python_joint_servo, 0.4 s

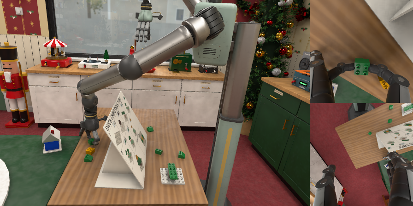R joints 138 19 -105 115 -71 42 97, 410 -38 526, 0 0 -100, 0 100 0, 126, tips 0 -75 145, 23 74 147, 0 74 147, -23 74 147. L joints 56 30 -80 49 -64 -17 67, 576 303 9, 0 0 -100, -81 59 1, 26, tips 0 23 128, 23 -97 134, 0 -20 129, -23 -98 133. Torso joints 865. Base. Camera 64 1168 621, 20 -91 -36, -97 -24 6
right.servo_j([2.413, 0.326, -1.838, 2.004, -1.235, 0.727, 1.696])
right.gripper.move(0.126)
right.move_thumb(0.000, -0.075, 0.145)
right.move_index(0.023, 0.074, 0.147)
right.move_middle(0.000, 0.074, 0.147)
right.move_ring(-0.023, 0.074, 0.147)
left.servo_j([0.969, 0.527, -1.392, 0.862, -1.120, -0.292, 1.164])
left.gripper.move(0.026)
left.move_thumb(0.000, 0.023, 0.128)
left.move_index(0.023, -0.097, 0.134)
left.move_middle(0.000, -0.020, 0.129)
left.move_ring(-0.023, -0.098, 0.133)
torso.move(0.865)
base.move(0.000, 0.000, 0.000)

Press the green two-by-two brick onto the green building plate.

right.servo_j([2.416, 0.326, -1.837, 2.003, -1.236, 0.730, 1.695])
left.servo_j([1.051, 0.661, -1.377, 1.117, -1.234, -0.288, 1.257])
left.gripper.move(0.010)
left.move_thumb(0.000, 0.008, 0.121)
left.move_index(0.023, -0.090, 0.140)
left.move_middle(0.000, 0.004, 0.115)
left.move_ring(-0.023, -0.088, 0.141)
torso.move(0.863)
